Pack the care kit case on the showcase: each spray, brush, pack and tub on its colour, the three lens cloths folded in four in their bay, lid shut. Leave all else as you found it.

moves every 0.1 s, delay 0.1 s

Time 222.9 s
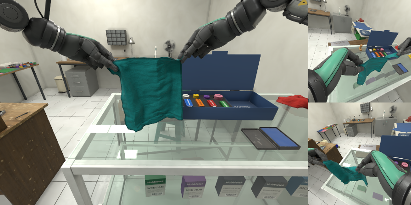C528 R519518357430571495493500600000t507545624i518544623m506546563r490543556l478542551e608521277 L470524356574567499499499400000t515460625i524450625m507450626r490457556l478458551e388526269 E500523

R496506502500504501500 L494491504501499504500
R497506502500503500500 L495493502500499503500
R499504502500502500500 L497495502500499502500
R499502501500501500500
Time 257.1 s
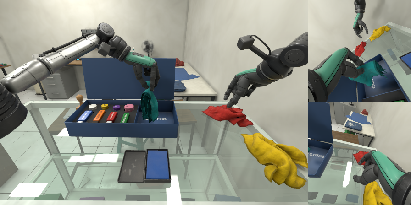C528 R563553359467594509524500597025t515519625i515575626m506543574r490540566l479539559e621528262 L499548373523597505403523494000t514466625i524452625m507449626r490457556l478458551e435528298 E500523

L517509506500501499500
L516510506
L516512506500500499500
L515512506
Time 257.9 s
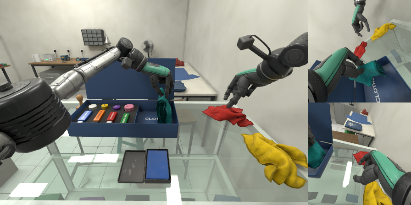C528 R563553359467594509524500597025t515519625i515575626m506543574r490540566l479539559e621528262 L512559378525597505403526495000t514466625i524452625m507449626r490457556l478458551e452532300 E500523

L492513503500500498500
L485510501500500497500
L481510500500501497500
L481510500500501497500
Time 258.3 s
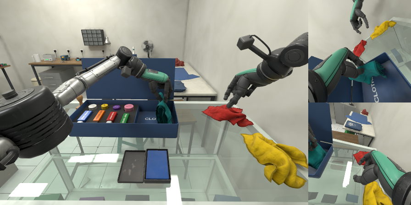C528 R563553359467594509524500597025t515519625i515575626m506543574r490540566l479539559e621528262 L508564379528596505404529495000t514466625i524452625m507449626r490457556l478458551e446536300 E500523

L483512500499501497500e483507499
L484513500499501497500e485507498
L485515500499501497500
L486515500499501497500
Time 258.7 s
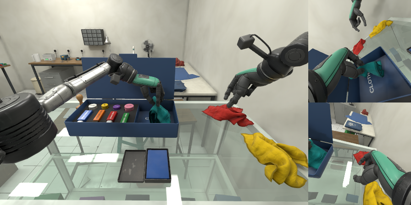C528 R563553359467594509524500597025t515519625i515575626m506543574r490540566l479539559e621528262 L501569379533594504406533497000t514466625i524452625m507449626r490457556l478458551e439539300 E500523

L486516500499501497500
L488516500500501497500
L489517500500500497500
L490518500500500497500
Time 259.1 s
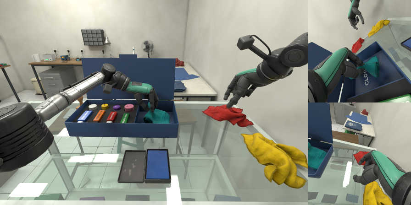C528 R563553359467594509524500597025t515519625i515575626m506543574r490540566l479539559e621528262 L496577379537593503407537498000t514466625i524452625m507449626r490457556l478458551e436544300 E500523

L492516500
L493513500500500498500
L495510500
L496507500500500499500
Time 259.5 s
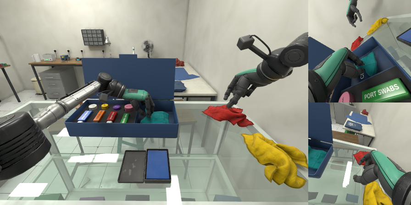C528 R563553359467594509524500597025t515519625i515575626m506543574r490540566l479539559e621528262 L493583379540592503408540497000t514466625i524452625m507449626r490457556l478458551e435548299 E500523

hold
L500501499
hold
hold
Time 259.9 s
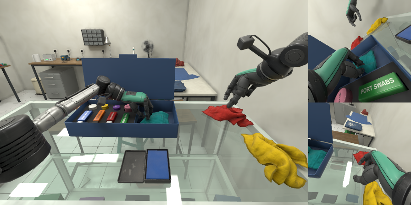C528 R563553359467594509524500597025t515519625i515575626m506543574r490540566l479539559e621528262 L492584379540591503409541498000t514466625i524452625m507449626r490457556l478458551e435548299 E500523

hold
L499499500t502484495i498506498m499506496r500500501
Lt501492497i499497500m499498498r500501502l501501503
L499498500t501502499i500488501m499488499r500501505l501502507
L499498500t501506500i501484501m499486500r500502505l500501505
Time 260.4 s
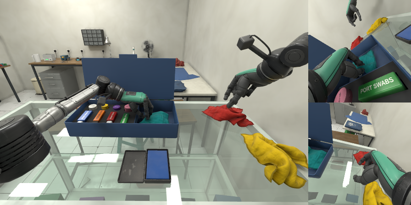C528 R563553359467594509524500597025t515519625i515575626m506543574r490540566l479539559e621528262 L492584379540591503409540498003t514465624i524448626m507445625r490458559l479460554e435548299 E500523

L499498500t501508500i500484499m500488500l500501503
L499498499t500505500i499491499m500495500r500500502l500500502
L499498499i499497500r500500502
L498499500r500500502l500500502
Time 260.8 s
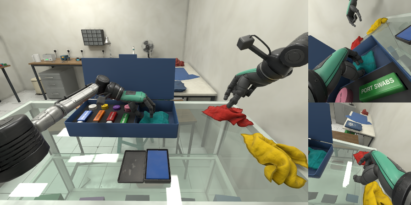C528 R563553359467594509524500597025t515519625i515575626m506543574r490540566l479539559e621528262 L491583378540591503409540498021t515471624i524434625m506434625r490459563l478460558e434548299 E500523

Li500501500r500500502
Lt500502500r500500502
Lt499503501
Lr500501501
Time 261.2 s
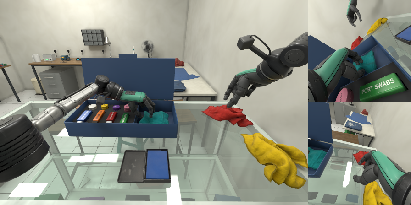C528 R563553359467594509524500597025t515519625i515575626m506543574r490540566l479539559e621528262 L491583379540591503409540498021t515471624i523435625m506434625r490459565l478460559e434548299 E500523

Lr500501501
hold
hold
L498498500t500505500i500497500m500497500
L497495500
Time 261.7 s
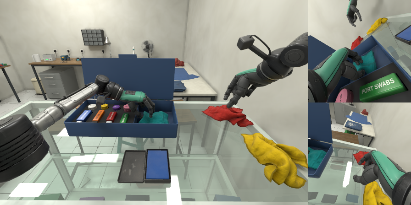C528 R563553359467594509524500597025t515519625i515575626m506543574r490540566l479539559e621528262 L491583379540592503409540498022t515472625i523435625m506434625r490460566l478460559e434548299 E500523

L496492500t500505500
L494490499t500505500
L493488499
L492486499t500501500
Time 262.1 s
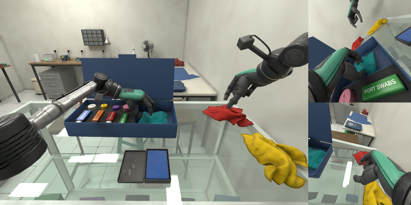C528 R563553359467594509524500597025t515519625i515575626m506543574r490540566l479539559e621528262 L489580379540592503409540497030t515477625i524432625m506432625r490460566l478460559e432546299 E500523

L493482499500499501500t500498500
L493479499500498501500t500497500e488488498
L492476498501497502500
L491475496500496503500
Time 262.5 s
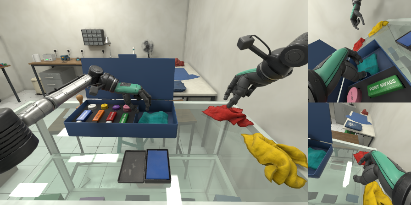C528 R563553359467594508524500597025t515519625i515575626m506543574r490540566l479539559e621528262 L486572378539592504408539496029t515476624i524432625m506432625r490460566l478460559e427542298 E500523

L489473494499495503500
L486473492497494503500
L483478489494492502500
L481483487492491501500
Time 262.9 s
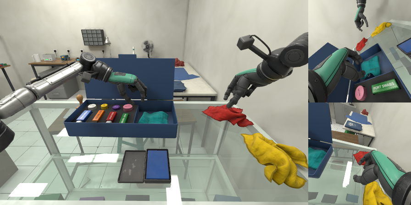C528 R563553359467594508524500597025t515519625i515575626m506543574r490540566l479539559e621528262 L481561376534594504407535487028t515475624i524432625m506432625r490460566l478460559e418538295 E500523

L480488486491491500500
L480490486491492499500
L481491486490492499500e478495486
L481491485490492499500e478494485
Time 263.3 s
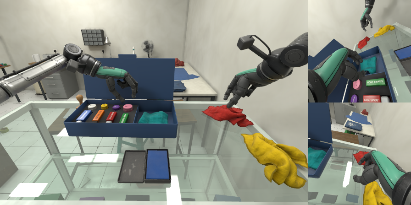C528 R563553359467594508524500597025t515519625i515575626m506543574r490540566l479539559e621528262 L473556370535594497410533471028t515475624i524432625m506432625r490460566l478460559e408536289 E500523

L481491485490491499500
L480492486490491499500
L480492486490492499500
L480492486490492499500
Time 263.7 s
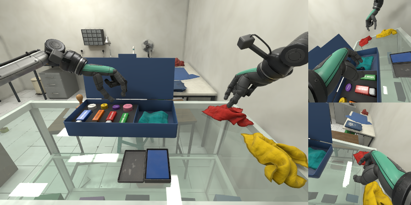C528 R563553358467594509524500597025t515519625i515575626m506543574r490540566l479539559e621528262 L465553363537592488416529455028t515475624i524432625m506432625r490460566l478460559e399534283 E500523

L482491486491492500500
L483492487492492500500
L484493488492493500500
L485494490493494499500
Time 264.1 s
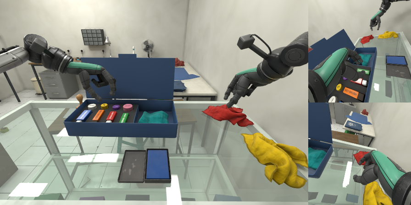C528 R563553359467594509524500597025t515519625i515575626m506543574r490540566l479539559e621528262 L456549356540589480423522441028t515475624i524432625m506432625r490460566l478460559e393533277 E500523

L487494491494495499500
L489495491494495500500
L490495492495496500500
L491496494496496500500e495495494
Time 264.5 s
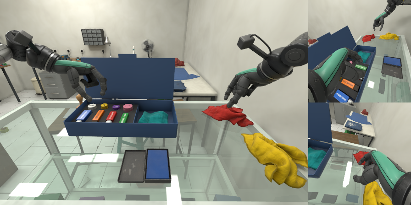C528 R563553358467594508524500597025t515519625i515575626m506543574r490540566l479539559e621528262 L452547353543587477427518434028t515475624i524432625m506432625r490460566l478460559e390533273 E500523

L493497495496497500500
L494497495497497500500
L495498496498498500500
L497498498498499500500
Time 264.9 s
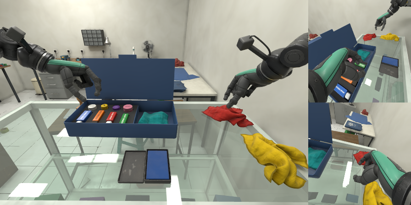C528 R563553359467594508524500597025t515519625i515575626m506543574r490540566l479539559e621528262 L449546351544586474430515430028t515475624i524432625m506432625r490460566l478460559e388532271 E500523

L499499499
hold
hold
Ri500501500m500500501
Rt500493501i501509501m499501509
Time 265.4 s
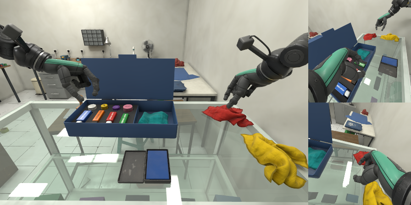C528 R563553359467594509524500597025t515519624i515575626m506543575r490540566l479539559e621528262 L448546350544586473431514429028t515475624i524432625m506432625r490460566l478460559e388532271 E500523

Rt500482501i504517501m498514534
Rt501476500i503524500m499537547
Rt501477498i505519499m500557538
Rt500485497i505512498m502544516
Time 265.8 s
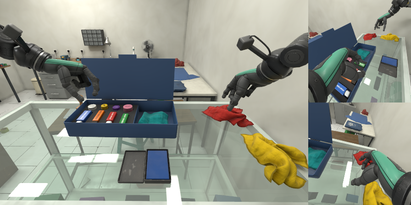C528 R563553359467594509524500597079t515495625i519600626m505578623r490540566l479539559e621528262 L448546350544586473431514429028t515475624i524432625m506432625r490460566l478460559e388532271 E500523

Rt500493498i504506498m502528502
Rm501512499
hold
Ri501504499m500502500
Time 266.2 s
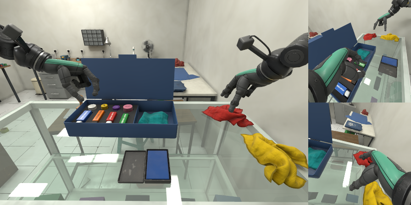C528 R563553359467594509524500597096t515488623i523602626m506606625r490540566l479539559e621528262 L448546350544586473431514429028t515475624i524432625m506432625r490460566l478460559e388532271 E500523

hold
Rt500508501i501499500m500496500
R501500500t500513501i500491500m500491500
R503502500500499499500t500515501i500489500m500488500
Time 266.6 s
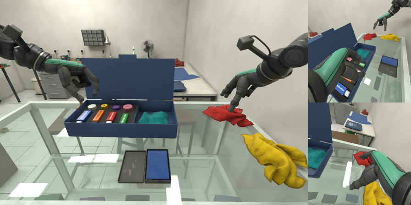C528 R563553359467594508524500597085t516498624i524596626m506600625r490540566l479539559e621528262 L448546350544586473431514429028t515475624i524432625m506432625r490460566l478460559e388532271 E500523

R504503499500498498500t500513500i500492499m500488500
R505504499500497498500t499513500i500492499m500488500
R507504499500496497500t499514500i500488500m500488500
R508505499500495496500t500514500i500488500m500488500
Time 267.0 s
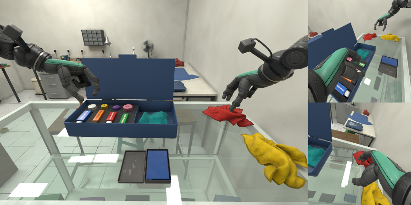C528 R566555358471595507519499598054t515514624i524584625m506585625r490540566l479539559e622529261 L448546350544586473431514429028t515475624i524432625m506432625r490460566l478460559e388532271 E500523

R509507499500495496500t500511500i500488500m500488500
R510508499500495496500t500509500i500488500m500488500
R512509499500494495500t500497500i500495500m500495500
R513510499499493495500t501503499i500498499m500498499
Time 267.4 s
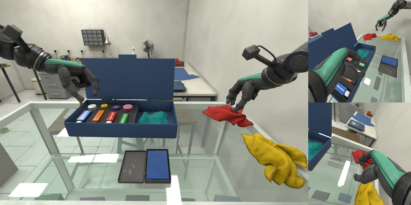C528 R571559358477597505511498599036t515521624i524572625m506573625r490540566l479539559e623530259 L448546350544586473431514429028t515475624i524432625m506432625r490460566l478460559e388532271 E500523

R514510499499493494500t500501500i500498500m500497500
R513509499500493494500t500503500i500496500m500495500
R513510499500492494500t500502500
R514510499500492494500t500503500i500499500m500499500
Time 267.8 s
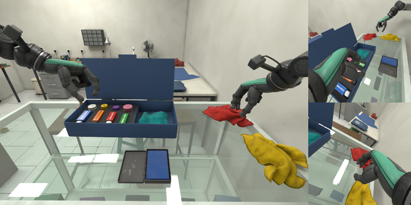C528 R577563358485599502500498600029t515524624i524569625m506568625r490540566l479539559e624532258 L448546350544586473431514429028t515475624i524432625m506432625r490460566l478460559e388532271 E500523

R514510498500493495500t501510498i500497499m500497499r500500498l500500498
R513510498500493495500t500501500i500499500m500499500r499500500l500499500
R513510499500493494500t500506499i500496500m500496499r500500499l500500499
R513510499500493494500t499496501i500501501m500501501r500500501l500500501
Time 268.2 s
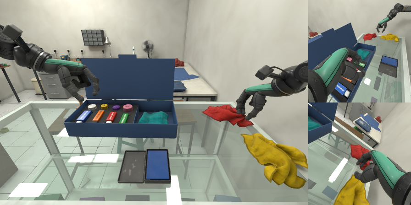C528 R583568357493600501489498599021t515530623i524566625m506566625r490540565l479539558e624533256 L448546350544586473431514429028t515475624i524432625m506432625r490460566l478460559e388532271 E500523

R513512499500493494500r500500501l500500501
R513515498500493495500
R510518499500495496500
R506519499
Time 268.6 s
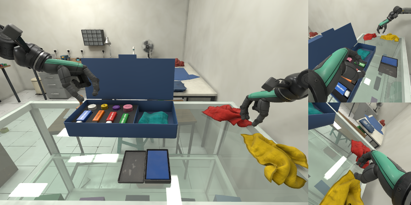C528 R587574357499600500481500598026t515526624i524568626m506568626r490540566l479539559e625535255 L448546350544586473431514429028t515475624i524432625m506432625r490460566l478460559e388532271 E500523

R503518499500499499500
R501517499
R500514500
R500511500
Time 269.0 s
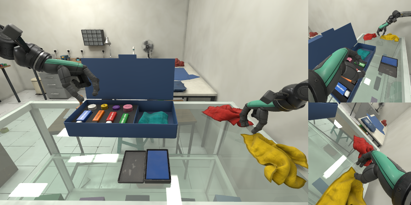C528 R588581357500600500480500598026t515526624i524568626m506568626r490540566l479539560e626537254 L448546350544586473431514429028t515475624i524432625m506432625r490460566l478460559e388532271 E500523

R501508500
R500506500
hold
hold
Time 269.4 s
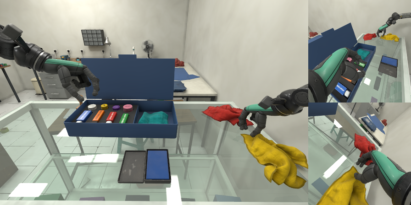C528 R588584357500600500480500598026t515526624i524568626m506568626r490540566l479539560e626537254 L448546350544586473431514429028t515475624i524432625m506432625r490460566l478460559e388532271 E500523

hold
hold
hold
R500499499
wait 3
R500501500
R500503499
R499505498
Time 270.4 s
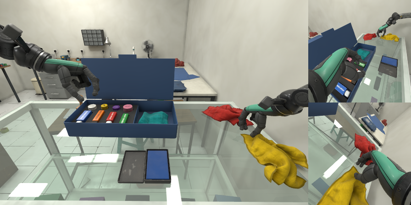C528 R588584357500600500480500598026t515526624i524568626m506568626r490540566l479539560e626537254 L448546350544586473431514429028t515475624i524432625m506432625r490460566l478460559e388532271 E500523

R498507498
R498508498
R499508498
R499506498499500499500
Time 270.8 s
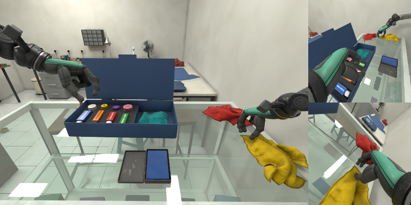C528 R587587356500600500480500598026t515526624i524568626m506568626r490540566l479539560e626538254 L448546350544586473431514429028t515475624i524432625m506432625r490460566l478460559e388532271 E500523

R499504498
hold
hold
hold
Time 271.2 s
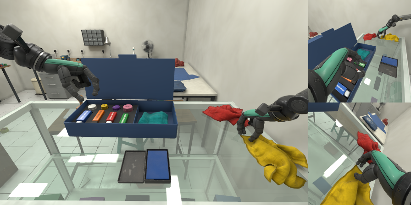C528 R587588356500600500480500598026t515526624i524568626m506568626r490540566l479539560e626538254 L448546350544586473431514429028t515475624i524432625m506432625r490460566l478460559e388532271 E500523

R501501500t500505500i500494500m500494500
R502501500
Rt500505500i500494500m500494500
R501501500t500504500i500494500m500494500
R501501500500500500500t500504500i500494500m500494500
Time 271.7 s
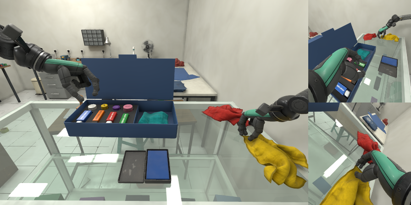C528 R588588356500600500480500598012t515532624i524561626m506559626r490540566l479539560e626538254 L448546350544586473431514429028t515475624i524432625m506432625r490460566l478460559e388532271 E500523

Rt500504500i500493499m500494499
Rt500504500i500493499m500494499
Rt500504500i500494500m500495500
Rt500504500i500495500m500495500
